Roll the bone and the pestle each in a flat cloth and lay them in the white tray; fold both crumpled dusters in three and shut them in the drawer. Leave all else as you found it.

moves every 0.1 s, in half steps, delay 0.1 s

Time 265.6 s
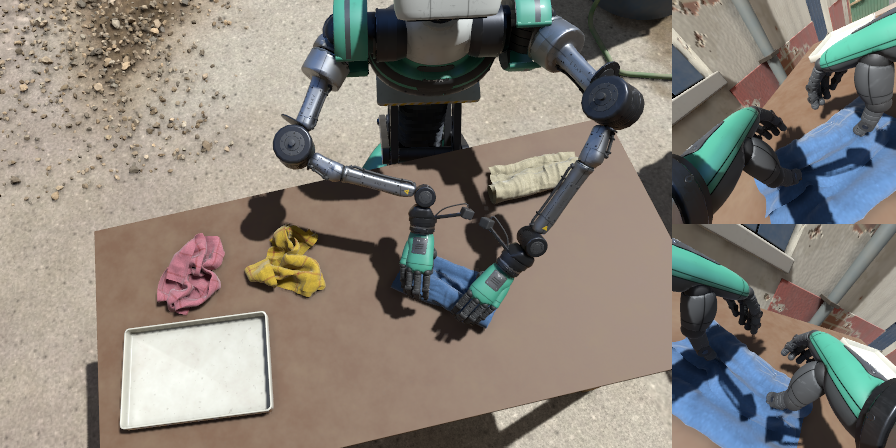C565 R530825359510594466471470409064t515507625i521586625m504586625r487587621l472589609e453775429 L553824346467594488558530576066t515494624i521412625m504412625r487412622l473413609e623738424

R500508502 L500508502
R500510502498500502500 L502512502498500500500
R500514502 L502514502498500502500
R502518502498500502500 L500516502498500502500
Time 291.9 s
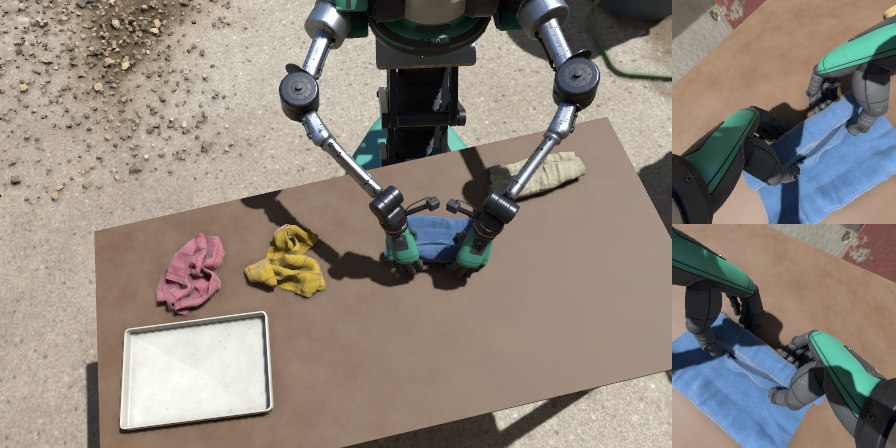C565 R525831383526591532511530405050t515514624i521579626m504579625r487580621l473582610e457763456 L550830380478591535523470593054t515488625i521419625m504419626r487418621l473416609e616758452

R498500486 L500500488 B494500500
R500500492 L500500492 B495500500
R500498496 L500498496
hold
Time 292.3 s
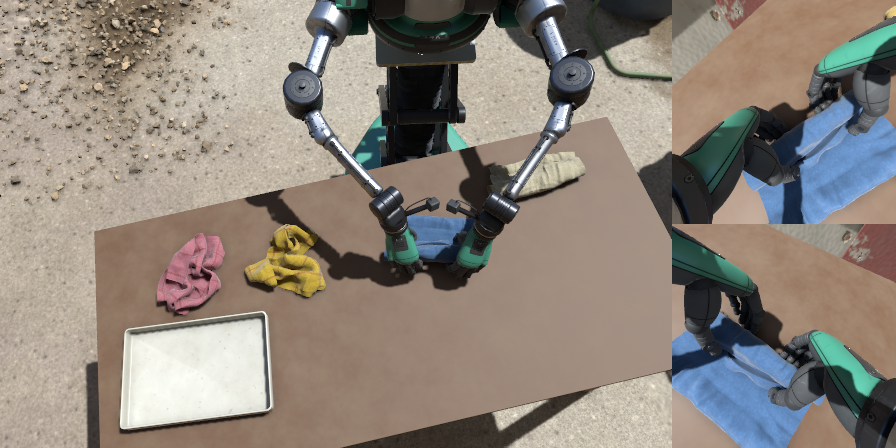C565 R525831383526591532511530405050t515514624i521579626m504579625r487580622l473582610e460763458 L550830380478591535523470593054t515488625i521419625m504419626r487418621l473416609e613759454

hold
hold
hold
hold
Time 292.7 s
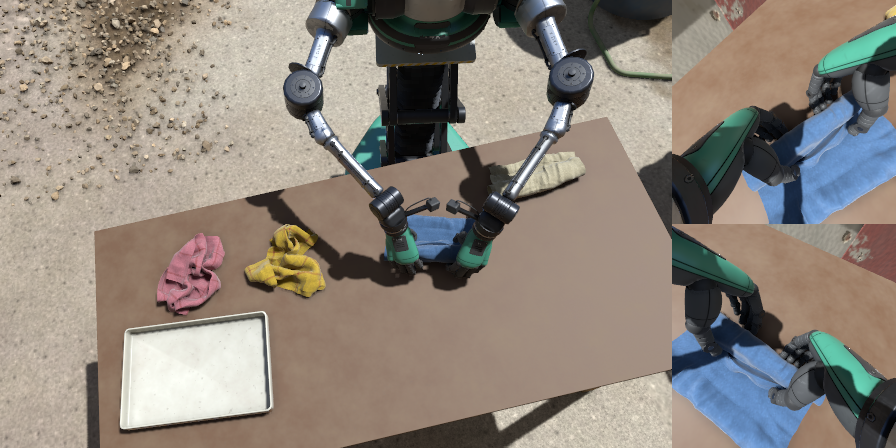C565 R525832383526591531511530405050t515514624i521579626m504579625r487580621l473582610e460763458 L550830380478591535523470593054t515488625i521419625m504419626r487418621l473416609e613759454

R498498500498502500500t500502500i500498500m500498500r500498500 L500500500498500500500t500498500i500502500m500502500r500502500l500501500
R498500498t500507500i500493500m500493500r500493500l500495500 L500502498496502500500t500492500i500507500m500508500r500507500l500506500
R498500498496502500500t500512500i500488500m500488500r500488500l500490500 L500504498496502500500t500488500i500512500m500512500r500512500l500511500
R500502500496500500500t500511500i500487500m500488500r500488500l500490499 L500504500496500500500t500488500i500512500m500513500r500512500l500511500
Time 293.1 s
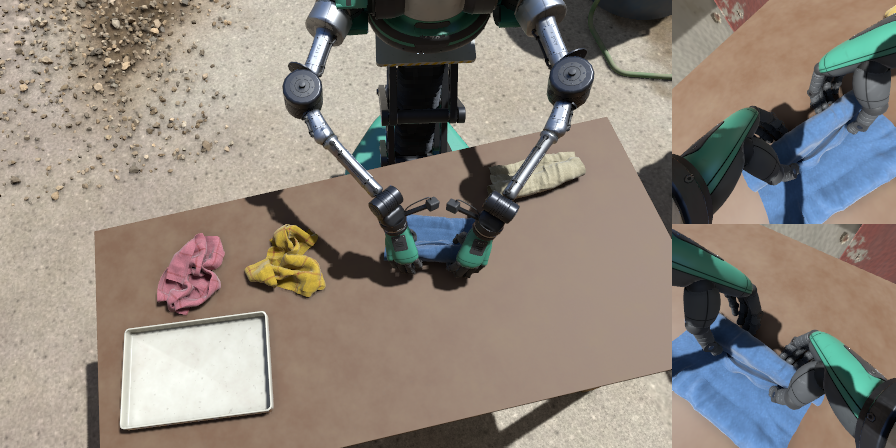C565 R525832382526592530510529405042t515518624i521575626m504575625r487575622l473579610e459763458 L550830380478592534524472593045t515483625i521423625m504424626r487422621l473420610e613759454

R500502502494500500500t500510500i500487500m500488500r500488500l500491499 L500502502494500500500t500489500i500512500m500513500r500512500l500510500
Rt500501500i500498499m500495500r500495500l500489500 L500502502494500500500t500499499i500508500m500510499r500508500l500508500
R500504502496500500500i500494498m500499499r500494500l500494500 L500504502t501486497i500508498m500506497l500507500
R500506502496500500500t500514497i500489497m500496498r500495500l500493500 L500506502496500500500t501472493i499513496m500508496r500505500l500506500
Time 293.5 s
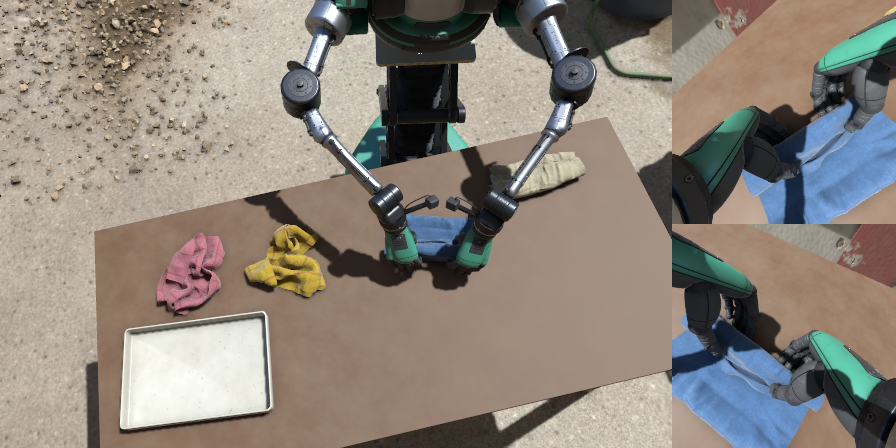C565 R525832382526593527510525404031t515520625i521569626m504565626r487563622l472565609e458763458 L550830379478593530524475594038t515485625i521431626m504432627r487435622l473433610e615759455

Rt501523494i499484496m500494497 Lt502464491i499516495m500509496
R500506500498500502500t502531491i499481495m500492498
R500506500 L502506500r501506498
Rl500499500
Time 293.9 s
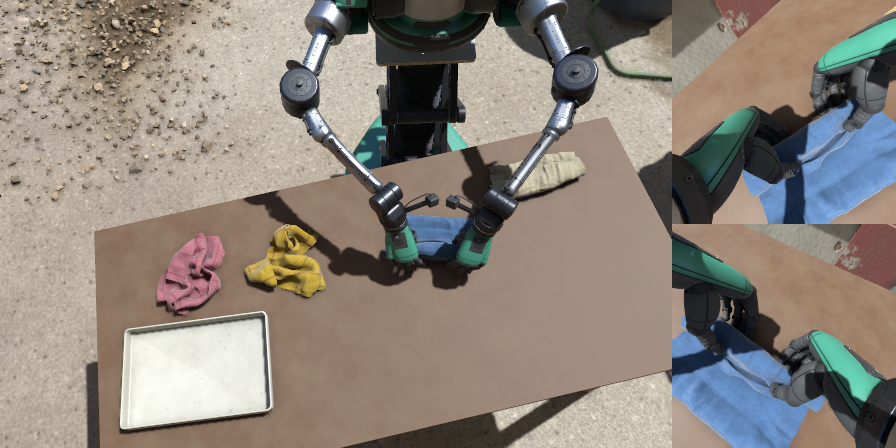C565 R525831382526593525510523403029t516522624i521568626m503564625r487558622l472561609e458763459 L550830380478593529524477594035t516483625i521431626m504433626r487435623l473437610e616759455

L500508500500500500500t501469492i500514496
Ri499480494m501492497r500499500 Lt501468492i500515496
Rl500499500 Lt501467491
Li499516496
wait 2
R500510502496500500500 L500508500496500500500
R500510504490500500500 L500506502490500500500t501473494i500513497m500507498r501505498
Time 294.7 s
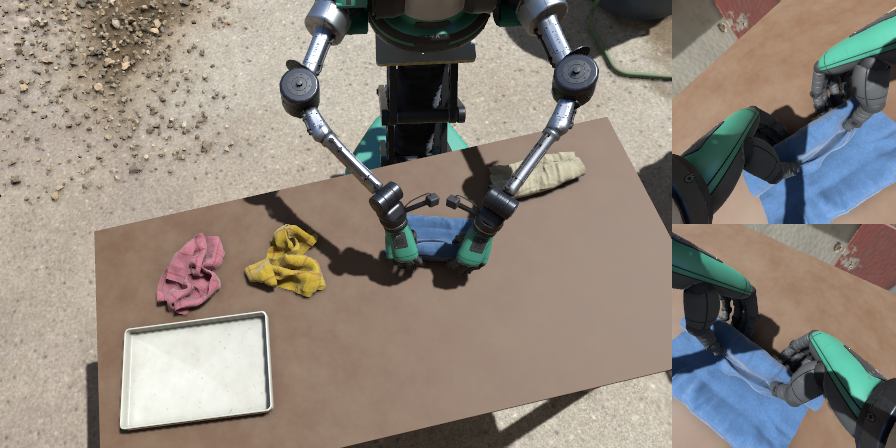C565 R525831382526593525510523403028t517522624i521568626m504564625r487557622l472559609e458763459 L550830380478593528524477594035t516483625i521431626m504433626r487435623l473437610e616759455

R500510506482498502500t501529491 L502506504482498500500t501475495i500512497
R500510506474498502500 L502508506476498502500t501473494
R500512508470500502500 L502508506470500502500t501472493i499513496r500504499
R500514510468500502500 L500508508468500502500t500471493i499514496m501507497
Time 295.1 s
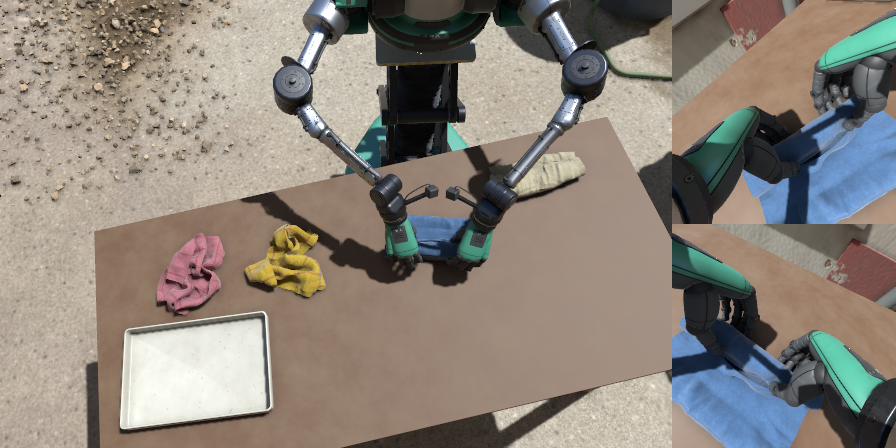C565 R525831383525596512510509401028t517523624i521568626m504564625r487557622l472559609e453763460 L551830380477596515524491597035t517483625i522431626m503433626r488436622l473437610e621757456

R502514508468500502500 L500510508468500502500t500470492m501508497e530492512
R502516508466500502500 L500512506468500502500t501469492i499515496r501505498e530506514
R502516508466500502500 L500512508468500502500t501468491e532526518
R502516508466500502500 L498514508468500504500t501467491i499516495e532544522
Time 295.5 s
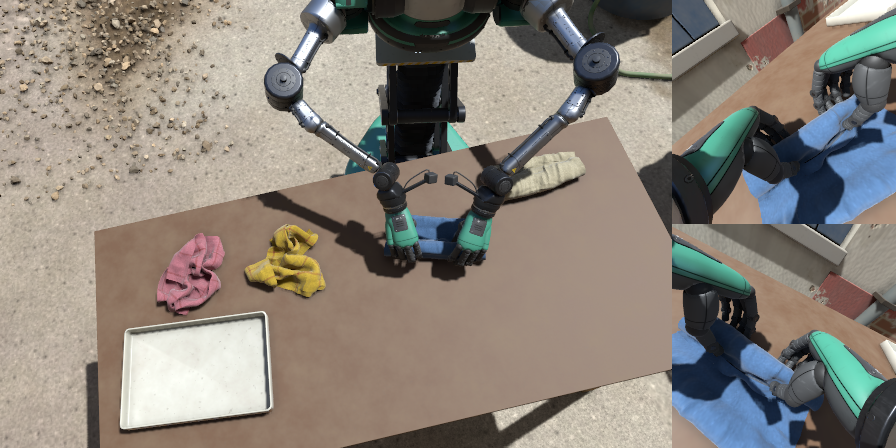C565 R525831384524597489510486401028t517523624i521568627m504564626r487557622l472559609e447764464 L551830381476597493524513596035t517482625i521431626m504433626r487436622l473437610e628755459

R502516508468500502500 L498514508468500504500r500504499
R502516508468500502500 L498514508468500502500
R502516506468500502500e490540520 L498514506468500502500
R502514506466500502500e492540520 L498512506468500504500
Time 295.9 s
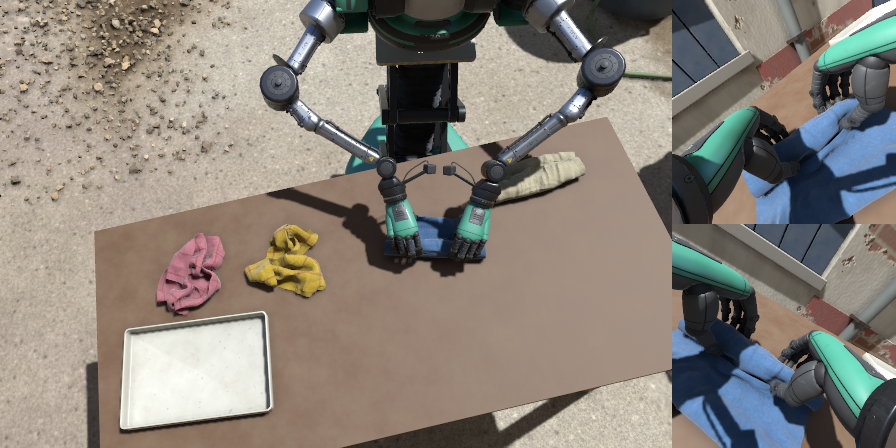C565 R525831385522592468510465407028t517524624i521568627m504564626r487557622l472559609e444771468 L551829383474592471523535591035t517482625i520431626m504433626r487436622l473437610e634764464

R502512506466500502500e494540520 L498512506468500504500
R502510508466500502500m501491497 L500510506468500504500
R502508506468500500500r500499500 L500508506468500502500
R502506506470498500500i499479494 L500506506470500502500t501470492i500515496
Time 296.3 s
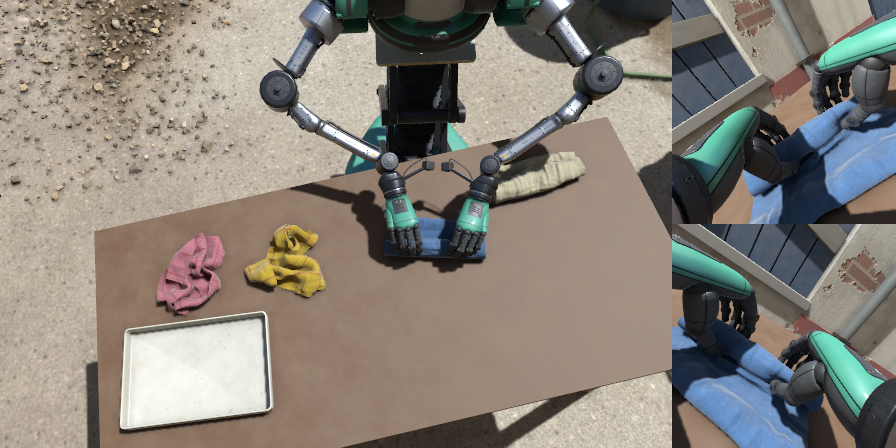C565 R525831386520583447511445417027t517525624i521568627m504565626r487557622l472559609e442778472 L551830384472583451522555580035t517482625i520431626m504433626r487436622l473437610e638776470

R502506506476498500500l500499500 L498506506478500502500t501469492e500530516
R502504504484500502500m500490496 L498504504486500502500t501468491i500516496m500509497
Rt500526492i499478493m500489496 L498504500492500502500t500470492i500515496m500508497
Rt500527492r500499500 Lt500476495i500512497m500507498r501503499
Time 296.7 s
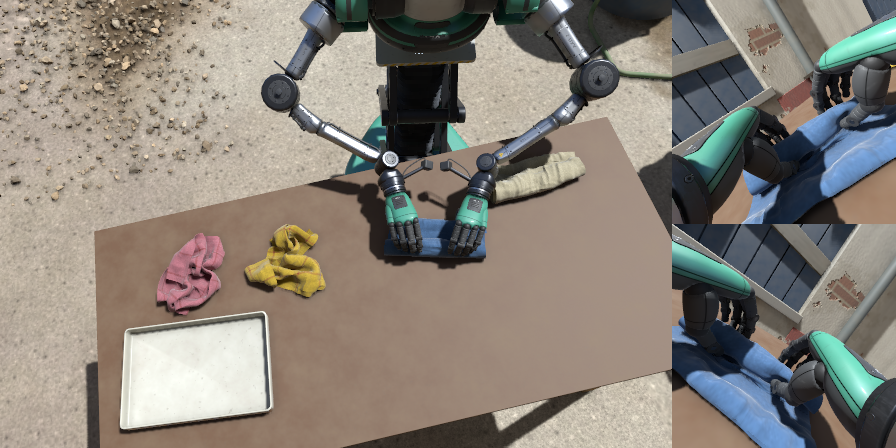C565 R525831387520575436512434426026t517526624i521568627m504565626r487556622l472558609e442783475 L551830384472575440522566572034t517481625i521431626m504433626r487435622l473437610e638782473

Rl500499500 L498504498t499482497i500509498m501505498
Lt499487498i500506499m501504499r500502499
Rt501527491i499477493m501488495r500499500
Rt501525492i499478494m501489496l501499500
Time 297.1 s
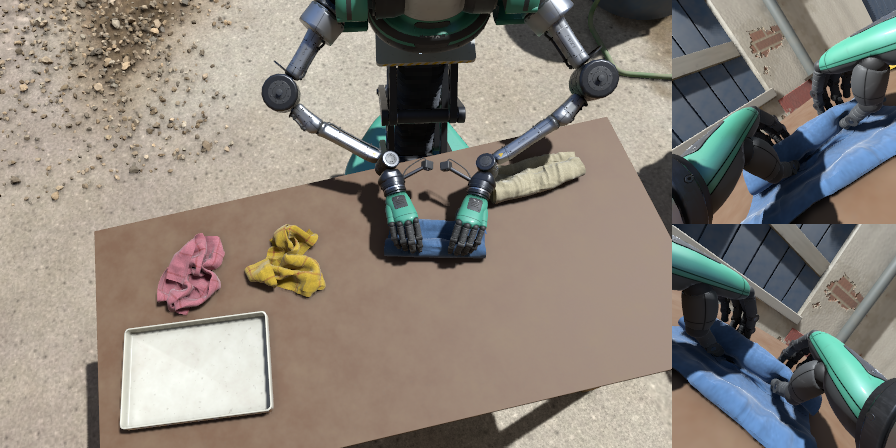C565 R525831387520574436512434426025t517527624i522568627m503565627r487555622l472557609e442783475 L551829384472574439521567571035t517481625i521431626m504433626r487435622l473437610e638783474

Rt500520495i499481495m501490497r500499500 Lt499487498r500502499
Rt499517496i499483496m500492497 Lt499488498r501501500
R502502498t499509498i499491497m500498498r500507501l499507501 L496502498502502500500t499493499i500501499m500499499r500496500l499494501
R502500498504500500500t498496499i499504498m500509498r500518501l498514502 L496500496504502498500t498502500i500493500m500492500r500490500l499485500
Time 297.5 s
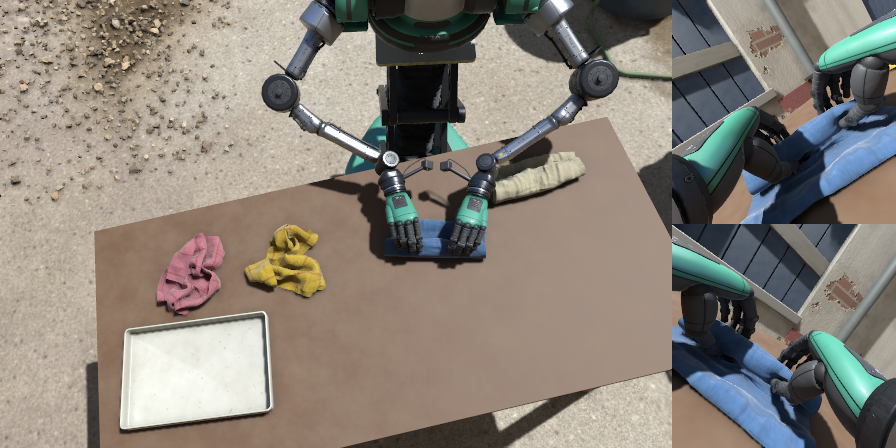C565 R525831387520574436512433426024t517527624i522568627m503564627r487555622l473557609e442783475 L551829384472574439521567571035t517481625i521430626m504432626r487434622l473437610e638783474

R502498498510500500500t498488500i499512498m501516499r500522500l500522500 L498496494510500498500t498507499i500488499m500487499r500488500l499483500
R500496496514500500500t498485501i500513499r500515499l500515500 L498494494514500498500t499509500i500489500m500488500r501489500l500486499
R498494494520500498500t499490501m500508500r500509499l501511499 L500494496520500498500t499509500r500491500l501491499
R498496494528500498500t500496500i500503500r500505500l501506499e498466484 L500498496528500498500t500507500i500498500m500498500
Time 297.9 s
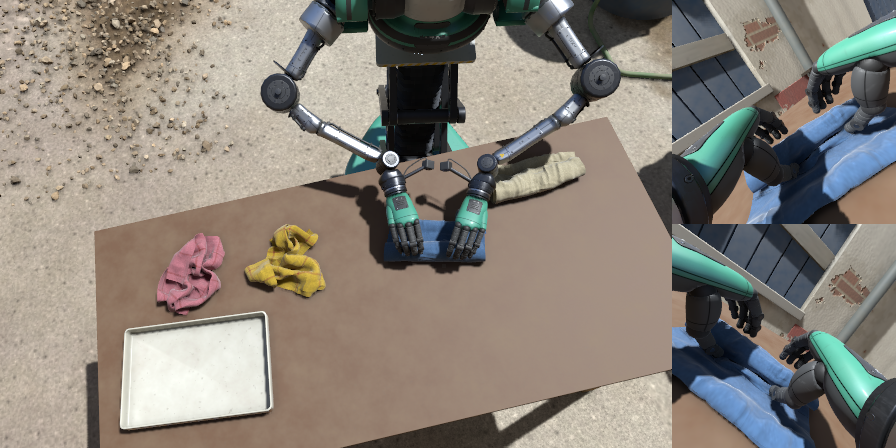C565 R525831387520579442511439422049t515515625i521579625m504579625r487576622l472578610e442782474 L550829384472579445523561576052t515486624i521418626m504419626r488421622l472418610e638780472

R500498494534498498500 L500498494534500498500
R500500492538498498500r500502500 L500500492538500498500
R500502492540500498500 L500500492540500496500
R500502492540500498500 L500502492540500496500t500498500e472428464
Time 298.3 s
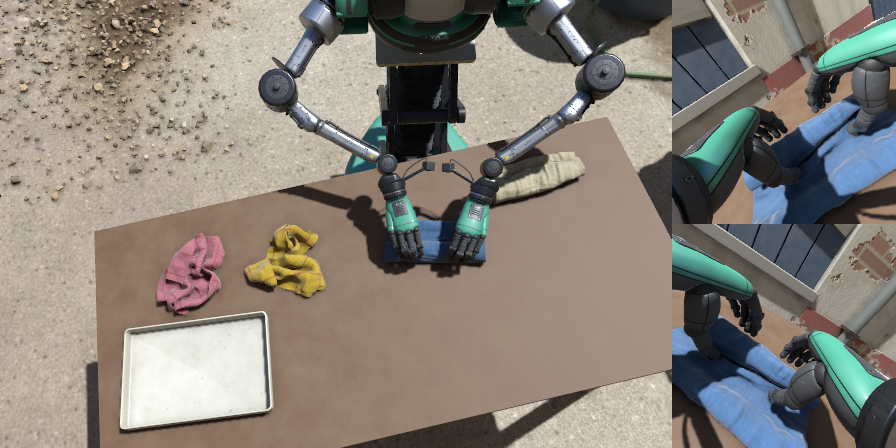C565 R525831386522590462511459410052t515513625i521581625m504580625r487581622l473583609e442775471 L550830383473590466523541588059t515492624i521418625m504418626r487417622l473415609e637771467

R498504494542500498500 L500504492540500498500t500497500
R498504492540500498500 L502504492540500498500
R500506494536500498500e522462476 L500504492536500498500
R500508496532500498500 L500504494532498498500
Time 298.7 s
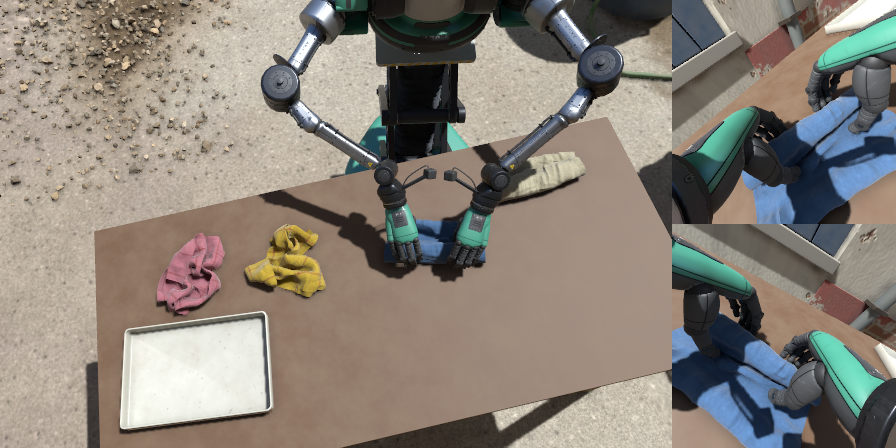C565 R525832385524596488510485402052t515513625i521581625m504580625r487581622l473583609e445767466 L550831382475596491525515596056t515489624i521418625m504418626r487417622l473415609e631758461

R500506498528500500500 L500506496526498498500
R500504498522500500500 L500502498522500498500
R500502500514500500500i500499500 L500502500514500498500
L498500502508500500500
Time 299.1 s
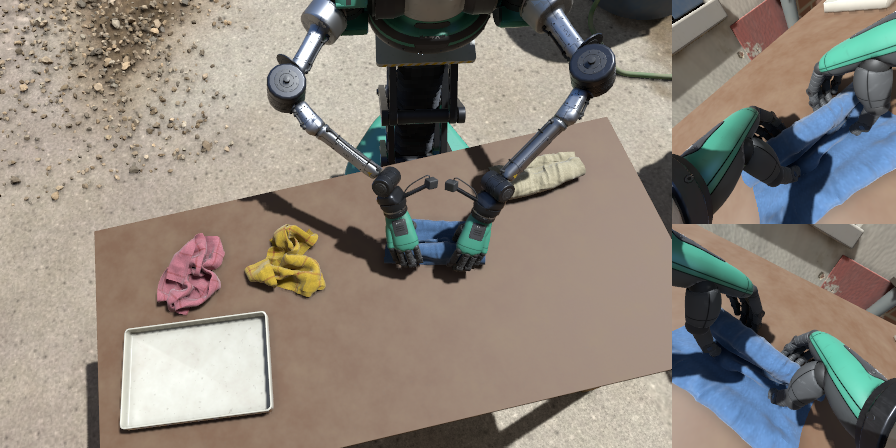C565 R525833385525597504510502401052t515513625i521581625m504580625r487581622l473583609e449762463 L551832382476597508524498597056t515489624i521418625m504418626r487417622l473415609e625753458

R500502502504500500500
Rm500501500 L500500500
hold
hold
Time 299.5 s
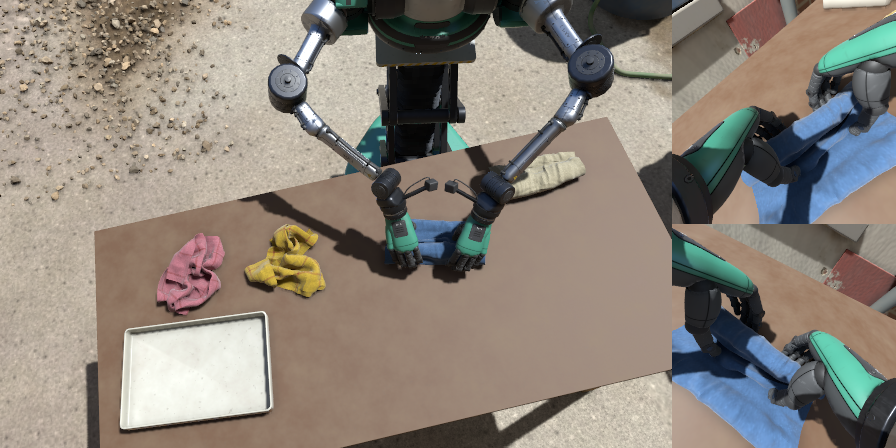C565 R525833385525597507510504401052t515513625i521581625m504580625r487581622l473583609e450762462 L550832382476597510524496597056t515489624i521418625m504418626r487417622l473415609e624754457

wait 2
R500500498498500500500t500504500i500497500m500497500r500496500l500497500 L500500500t500496500i500503500m500504500r500503500l500504500
Rt500509500i500491500m500491500r500491500l500491500 L500502498t500491500i500509500m500509500r500509500l500509500
R500502498498500500500t500512500i500488500m500488500r500488500l500488500 L500502498498500500500t500488500i500512500m500513500r500512500l500512500
R500502498498500500500t500511500i500488500m500488500r500487500l500488500 L500502498496500500500t500489500i500512500m500513500r500512500l500512500e496494498
R500502498496500500500t500511500i500487500m500488500r500487500l500488500 Lt500490500i500513500m500513500r500513500l500512500
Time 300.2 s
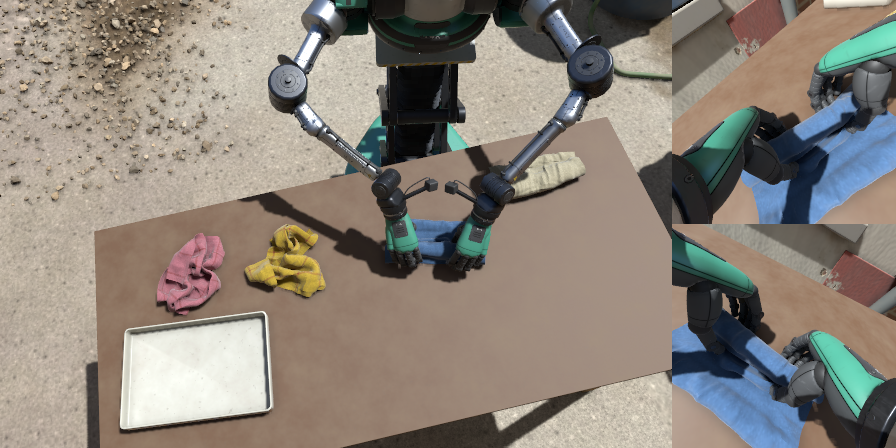C565 R525833385525597506510503401037t515521625i521573626m504572625r487573622l473574609e450762462 L550832382476597510524496597041t515481624i521425626m504426626r487425622l473424609e624754457

R500500498t500506499i500490499m500496500r500495500l500495500 L500500498498500500500t500501500i500514500m500507499r500511500l500510500
R500502500498500500500t501513497i500491498m500497499r500496500l500496500 L500502498498500500500t500493499i500506499m500505498r500506499l500505500
R500504498498500500500t502525494i499485496m500494498r500496500l500496500 Lt500479496i500511497m500507497r500505499l500503500
Rt502525494 L500502500498500500500t501467492i499515495m500508497l500502500
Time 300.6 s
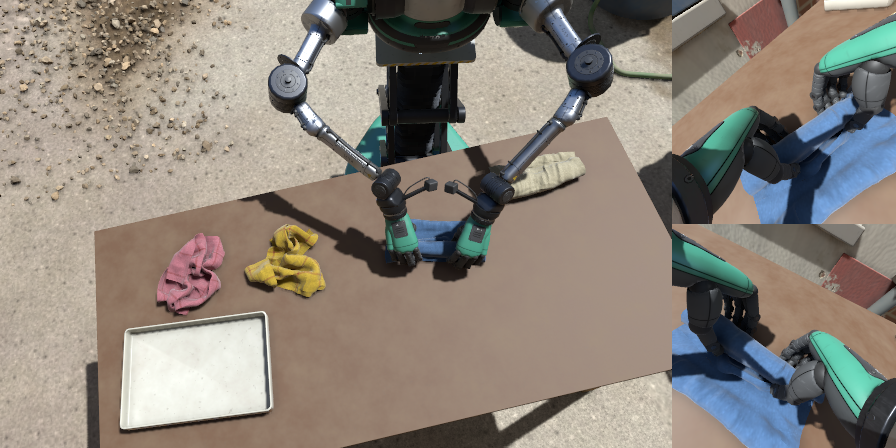C565 R525834384525597504510501401031t514521625i521569627m504565625r487562622l472564609e450763462 L550832381476597508524498597037t516486625i521432627m504434626r487438622l473437609e623753457

Rt503526493i499484496m500493498 Lt502465491i499517495m501509497
Rt503528492i500482495
Rt503530491i500481495m501492497 Lr501503499
Rt503531490i499480494m501492497
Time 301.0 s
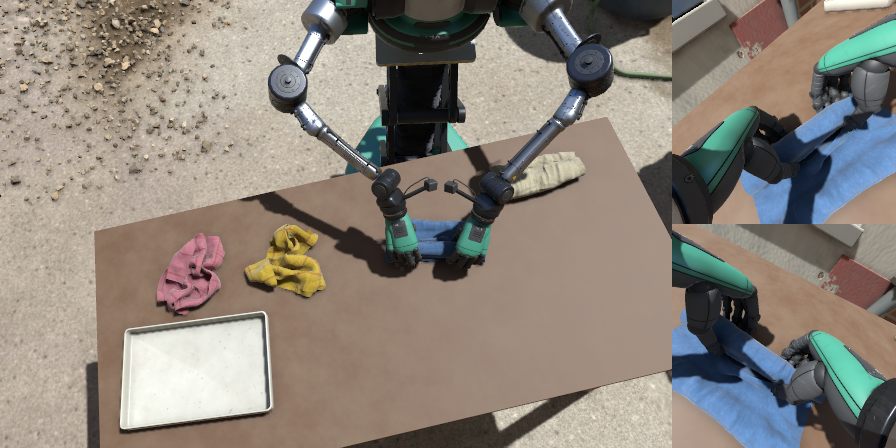C565 R525834384525597503510500401029t515523625i521570627m503565626r487558622l472560609e450763462 L550832381476597507524499597036t516484625i521431626m504434626r487437622l473439609e623753457

Lm500510497r501504499l500501500
hold
Rl500499500
Ri499479494m500494498 Li500518495
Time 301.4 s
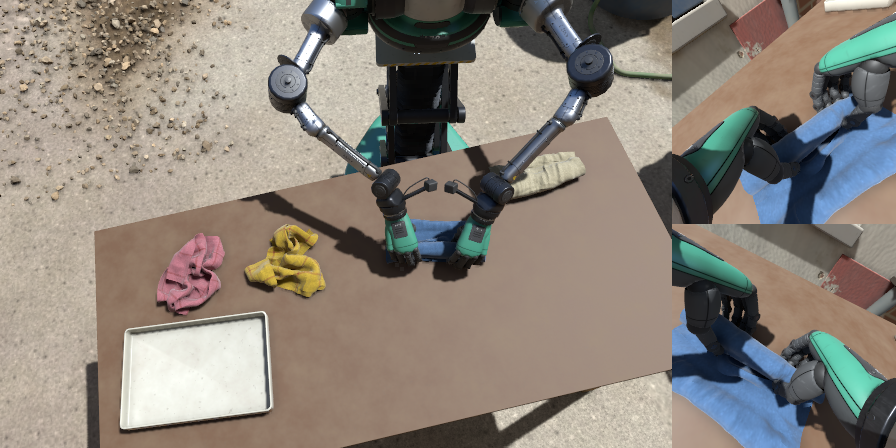C565 R525834384525597503510501401025t514527624i521570627m504562625r487558622l472560609e450763462 L550832381476597507524499597036t516484625i521431626m504435626r487438622l473439609e623753457

Rr500499500 Lt501465491
Rt504528491m501493498
R500500502498500500500 L500500500498500500500m500510496r500504499
R500500502494500500500 L500500502494500500500
R502500504488500500500 L500500504488500500500r501505498
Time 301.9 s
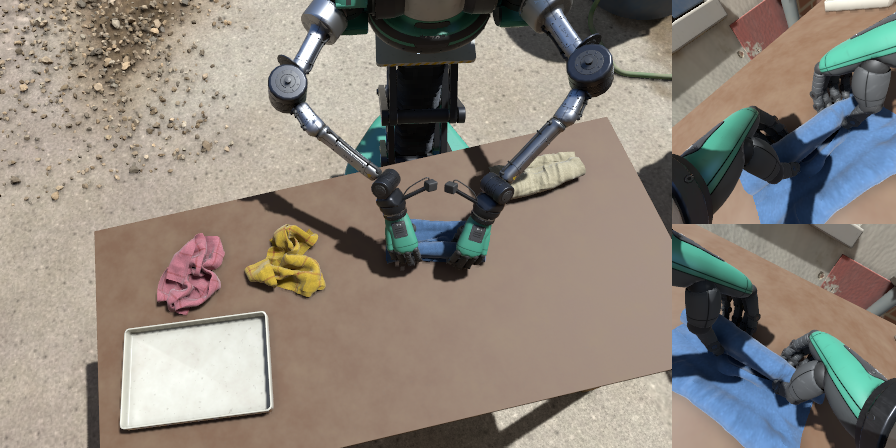C565 R525834384525597503510500400024t514527624i521570627m504562625r487557622l472559609e450763462 L550832381476597506524499597036t516484625i521432626m504435626r487438622l473440609e623753457

R502498506480500502500i500478494l500499500 L500500508480500502500
R502496510472500502500r500499500 L500498510472502502500
R502496512468500502500t504527491m500494498 L500498512470502502500r500505498
R504496512468500500500m500494498l500499500e480524518 L498498512468500504500
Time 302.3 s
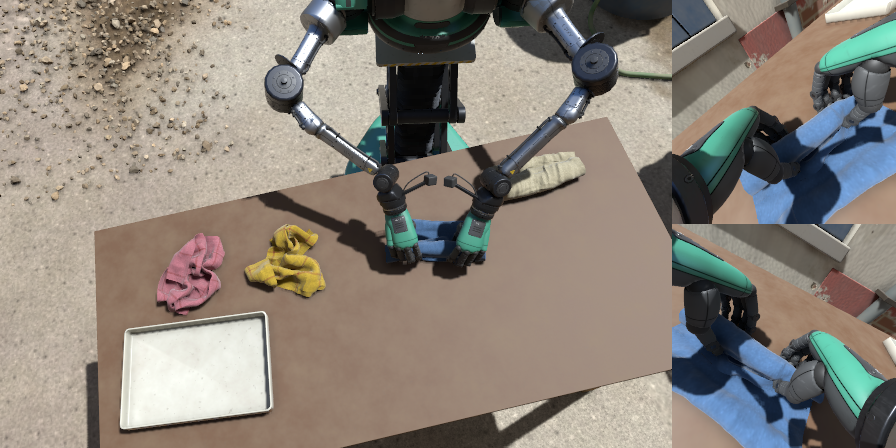C565 R525834385523597490510488401021t514529624i522570627m504560625r487557622l472559609e447765465 L551832382476597494524512596035t516484625i521432626m504435626r488438622l473440609e627754459

R504494510468498500500r500499500 L498496512468500504500m501510497l500501500
R504494510468498502500 L498496512466500504500
R504492510466498502500t503525491 L498496510466502502500t501465490e522550526
R502494510466498502500t503524492 L498496510468502502500e516548524
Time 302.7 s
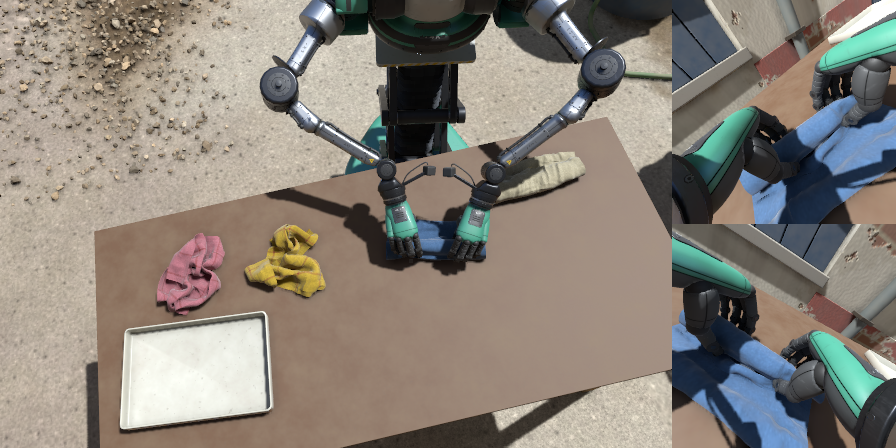C565 R525833386522593469510467406019t514530624i522570627m504558624r487556622l472558609e443771468 L551831383474593473523533591035t516484625i521432626m504435626r487439622l473440609e634765464

R502496510466500500500t503523492i498478494l500499500 L496498510468500504500e514550526
R504498510468500502500m500497499 L498498510468500504500e512552526
R504496510468498502500t503522493i498479495r500499500 L498500510466500504500r501504499e508550526
R504496508468498502500t503522493 L498500508468500502500
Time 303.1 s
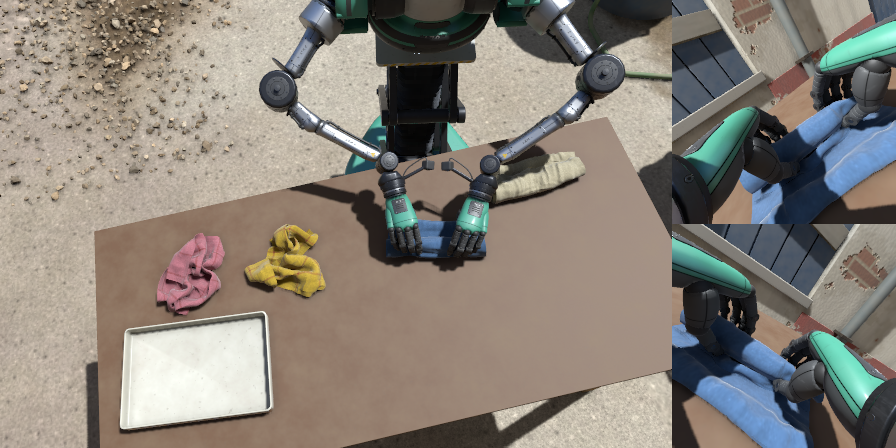C565 R525832387521584449510446416019t514530624i521570627m504557624r487556622l472557609e442778472 L551830384473584453523553582035t516483625i521432626m504435626r487438622l473440609e638774469

R502496508468500502500 L498500508468502502500
R502498508474500500500t503521494 L496500506474502502500i499519494m500511496
R502498506480500500500t503520494i500481495 L496500506480500502500
R502498502488498500500t503519495m500498499r500499500l500499500
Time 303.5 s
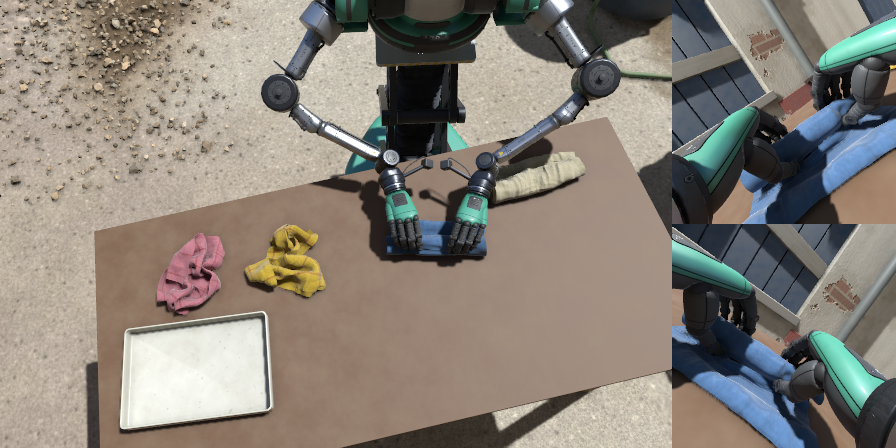C565 R525831388519572433512431429019t514529624i521570627m504557624r487555622l472557609e442784475 L551829385471572437522569569035t516483625i521431626m504435626r488438622l473440609e639782473

Rt503518495i500482495
Rt502517496m500499500
Rt502517496i499483496
Rt502516496
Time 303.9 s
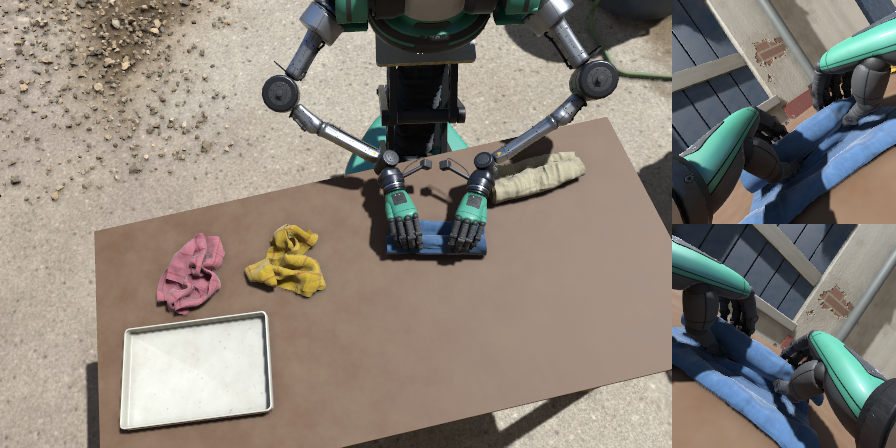C565 R525830389520568430512427433020t514528625i521569627m504557624r487554622l472556609e442785476 L551829386471569434522572566035t516483625i521432626m503435626r488438622l473440609e639783474

hold
Rt502515496i500484496
Rt502514497r500499500 L498502500498500500500
Rt502513497i499485497
Rt502513497
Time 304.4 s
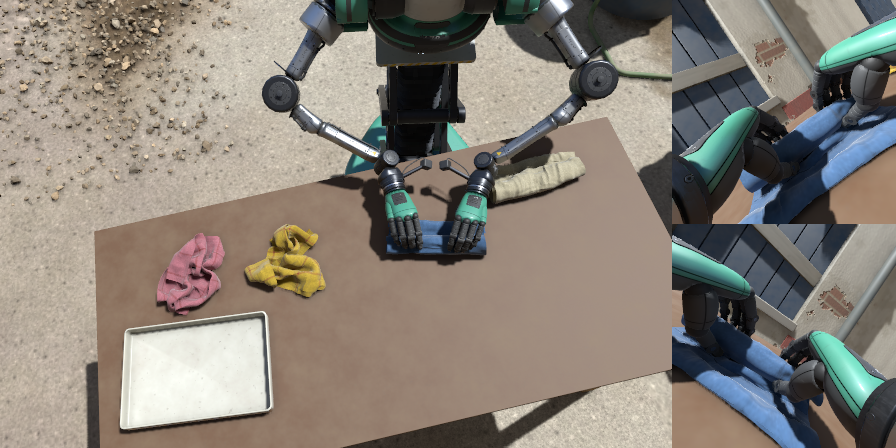C565 R525830389520568430512427433020t514528625i522569627m504557625r487554622l472556609e442785476 L551829386471569433522573565035t516483625i521432626m503435626r488438622l473440609e639783474

Rt502513497i499486497m501500500
R504496500502498500500t502507498i500491497m500504500r500506500l499505501
R506492498504496498500t502497499i500502498m500513501r500514501l499515501
R506490498508496498500t502489499i499508498m500520501r500525500l501518501
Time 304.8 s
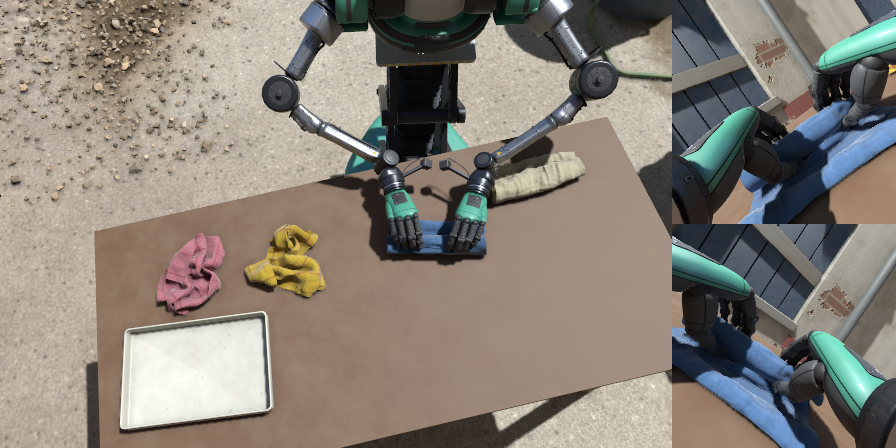C565 R525830389521569430512428432023t513526625i521568627m504560625r487556622l471559610e442785476 L551829386471568433522573565035t516483625i521432626m503435626r488438622l473440609e639784474

R504492498512498498500t502489499i500512498m500516500r500519499l501517500
R500494496520500498500t502490499i500509499m500510499l501511499 Lt501468491i500517495m501510496
R500498496526500498500t500495500i500504500m500504500r500505499l500508499e498472486 Lt502465490i500519494
R502500492532500498500t500499500
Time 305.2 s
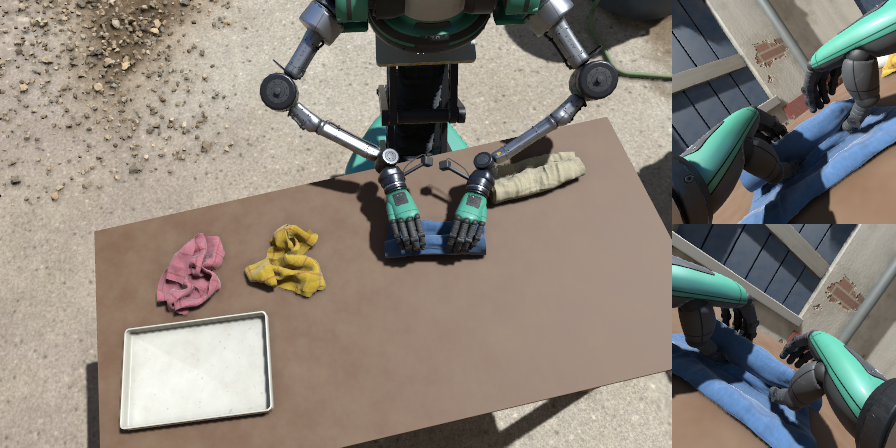C565 R526829389523575438512435425050t515514624i521579625m504578625r487578621l472579610e441782475 L551829386471569433522573565034t516483625i521431626m503435626r488438622l473440609e638784474

R504502492536500500500
R504502490538500500500
R504502492538500498500
R502504492538500498500
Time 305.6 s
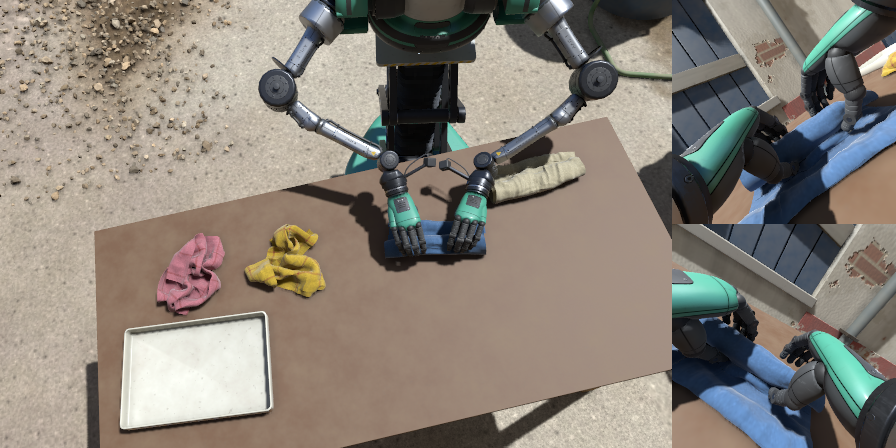C565 R527830388524588458511455412051t515514624i521579625m504580626r487580621l472582610e442776471 L551829386471569433522573565034t516483625i521432626m504435626r488438622l473440609e638784474

R504504494538500498500e516456474
R504504494538500498500
R504504494536502498500
R502506496532500498500
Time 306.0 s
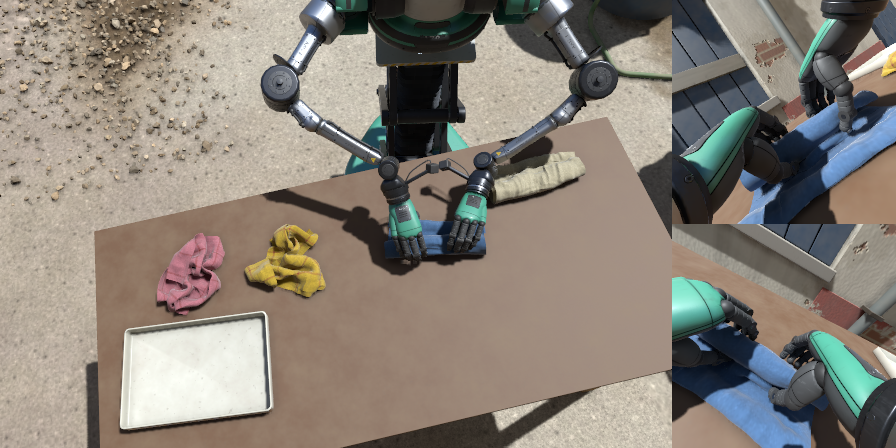C565 R528831387526595482510479403051t515514624i521579625m504580626r487580621l472582610e445768467 L551829386471569433522573565034t516483625i521432626m504435626r488438622l473440609e638783474

R502506496528500498500
R502504496524500498500
R502504498520500500500
R502502500512500500500
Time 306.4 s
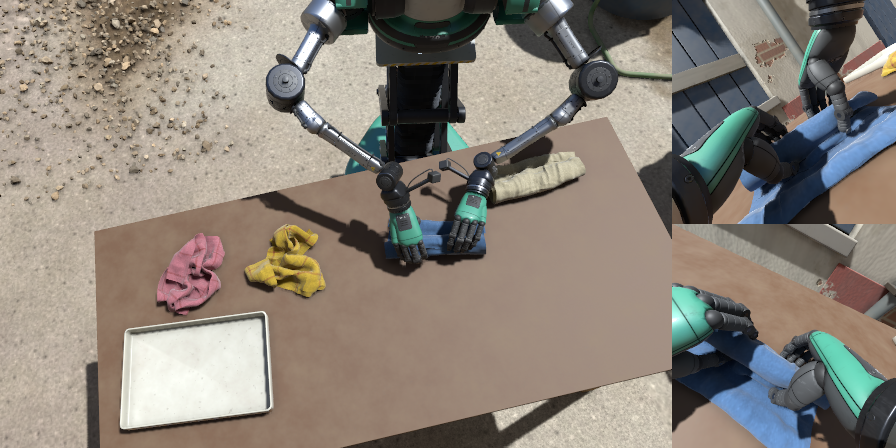C565 R529832387527596500510497401051t515514624i521579625m504580626r487580621l472582610e448763463 L551829386471569433522573565034t516483625i521432626m504435626r488438622l473440609e638783474

hold
R500500500
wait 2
Rt500506500i500495500m500494500r500495500l500496500
Rt500511500i500489500m500489500r500490500l500491500
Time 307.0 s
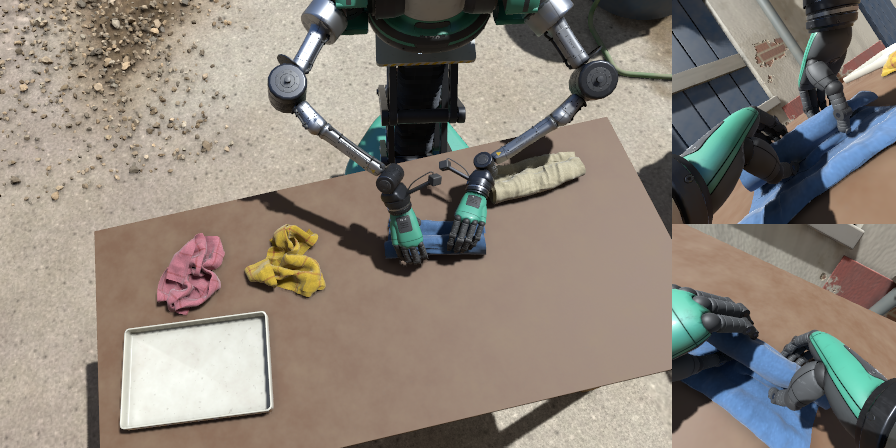C565 R529833387527596503510500400050t515514624i521579625m504579626r487580621l472582610e450763463 L551829386471569433522573565034t516483625i521432626m504435626r488438622l473440609e638783474

Rt500512500i500488500m500487500r500488500l500489500
Rt500510500i500488500m500487500r500488500l501489500
Rt500510500i500488500m500494500r500489500l501488500
Rt500503499i500495499m500497499r500495500l500494500
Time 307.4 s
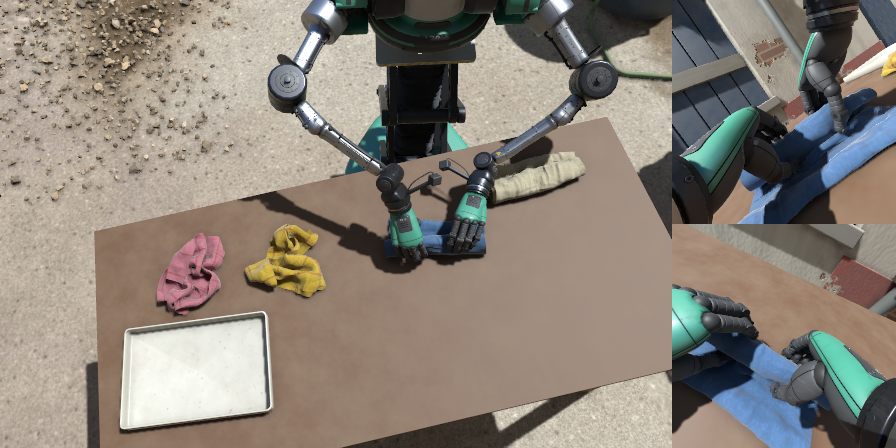C565 R529833387527596503510500400032t515521625i521570627m504566627r487566621l472569610e450763463 L551829386471569433522573565034t516483625i522432626m504435626r488438622l473440609e638783474

Rt501516497i500489497m500493498r500494500l500493500
Rt502527493i499483495m501490497r500495500l500495500
Rt502532490i499480494m501489496
R500500500
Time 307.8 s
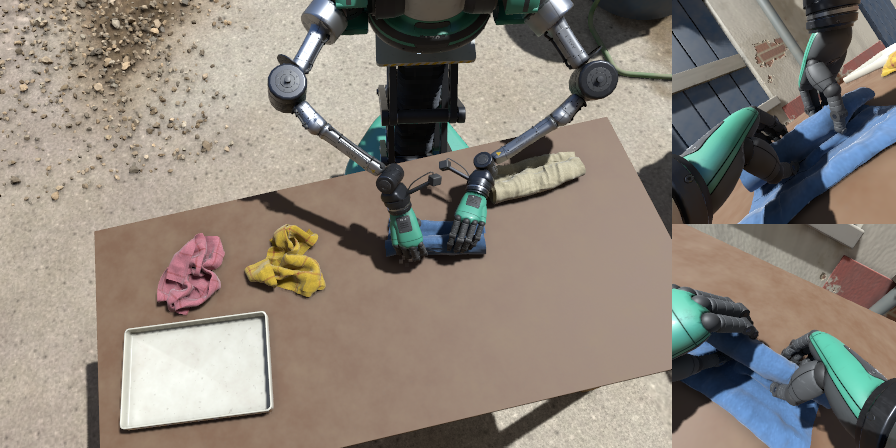C565 R529833387527596503510501400029t516523625i521569626m504565627r487558621l472560610e450763463 L551829386471569433522573565034t516483625i522432626m504435626r488438622l473440609e638783474

hold
Rt502529491
R500500500
R500502500m500489496r500499500
Ri499480494l500499500
Rt502527492i499481495
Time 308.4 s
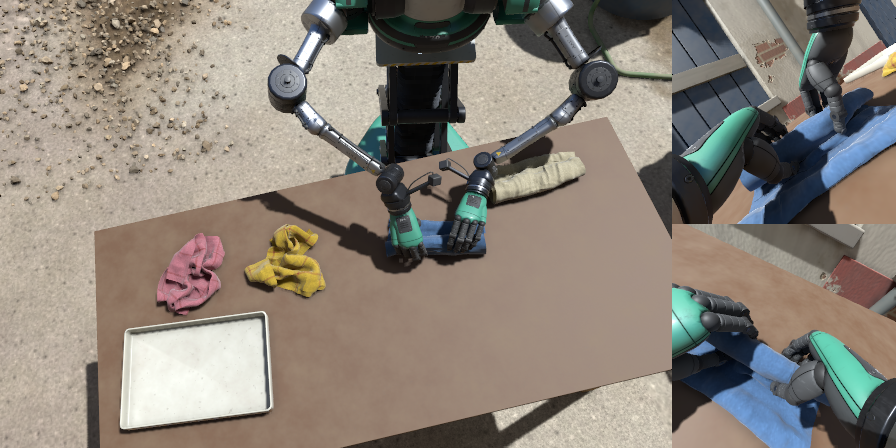C565 R529833387527596503510501400028t516524625i521569626m504565627r487557621l472559610e450763463 L551829386471569433522573565034t516483625i522432626m504435626r488438622l473440609e638784474

Rt501522494i500484496m501491497
hold
hold
Rt501525493i499482495m501490496
Rt501527492i499481495
Rt502530490i499479494m501489495
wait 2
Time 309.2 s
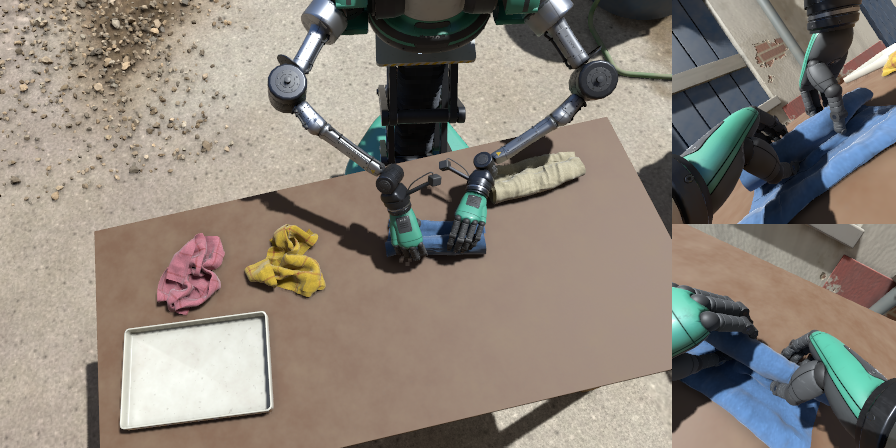C565 R529833387527596503509501400027t516524625i522569627m504564627r487557621l472558610e450763463 L551829386472569433522573565034t516483625i522432626m504435626r488438622l473440609e638784474

L498500498502502500500t501468492i499516495m501509496r500503499l499499500
L498498498504502500500t500481497i499506498m500499499r500495500l499491501
Rr500499500 Lt499498499i500493499m500490499r500488500l497481501
R502500500 L500496498502500502500t499505499i500488499m500485499r500482500l500482500
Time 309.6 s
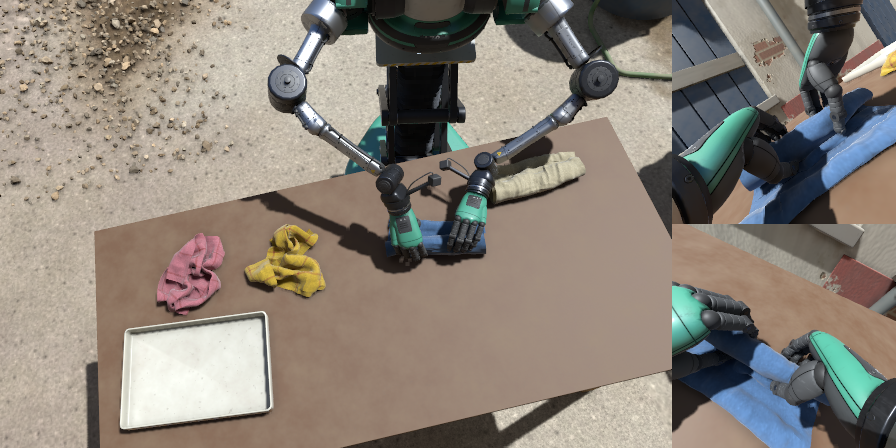C565 R528833387527596503509501400027t517525625i522569627m504564626r487557621l472558610e450763463 L551829386471570435522571566035t515482625i521430626m504433626r488435622l472435610e639783474

R502500502494500500500 L500494500506500500500t500507499i500488499m500485499l500487499
R500498504490500500500t501528491e492498504 L502492502512500500500t500507500i500493500m500492500r500492499l502493499
R500498508482500502500e486502508 L504494502518500498500
R500496510474500502500m500491497e482512512 L506496502524500498500i500501500
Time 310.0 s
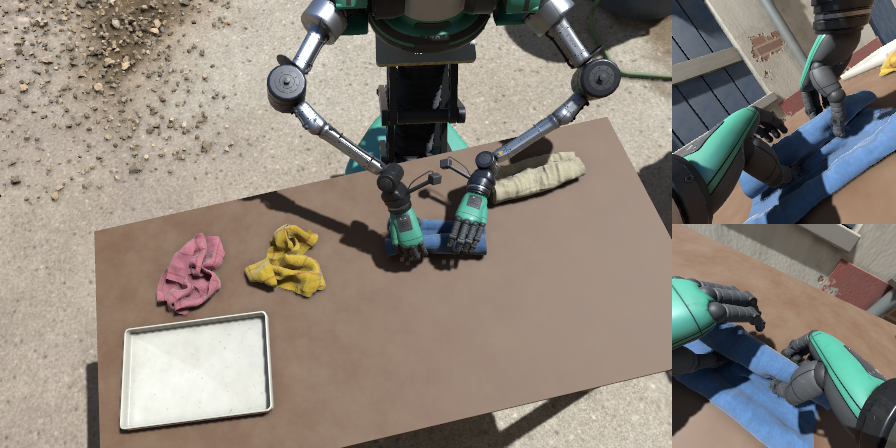C565 R529833387527596499509496401024t518526624i522568626m504561625r487556621l472558610e449763463 L551828386471573439522568570056t515489624i521418625m504418625r488419622l472418609e639782474

R500498514468500502500t500528491l500499500 L506500498532500496500i500501500l500499500
R500494514464498502500 L504502498536500496500
R500494514460498502500r500499500 L504500498538500496500t499499500
R500494514460498502500 L506502500540500498500t500498500
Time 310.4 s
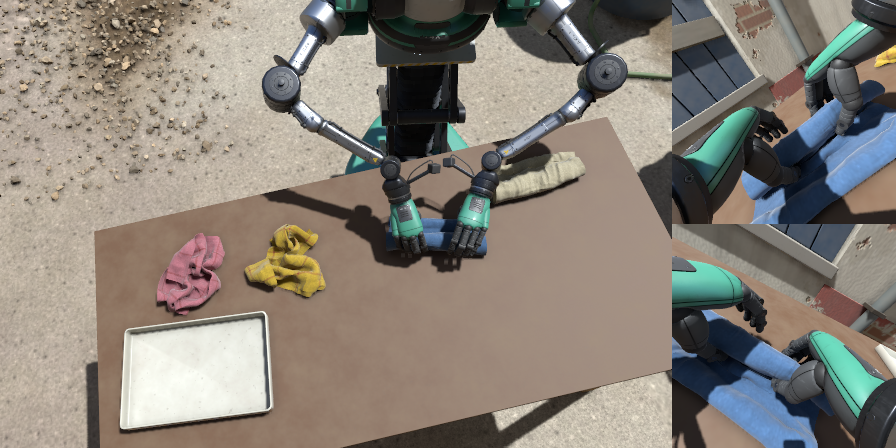C565 R529833389525594477510474404018t517529624i522567626m504558624r487556621l472557610e445767466 L552829386473586456523550583057t515490625i521419625m504418625r488418621l473416609e640774470

R502494514458500502500i499481494 L506502502540500498500e486436474
R502494514458500502500 L506502502538500496500t500497500
R500494514460500502500m500497499l500499500 L504502502536500496500
R500496512462498502500e496534518 L506504502534498498500
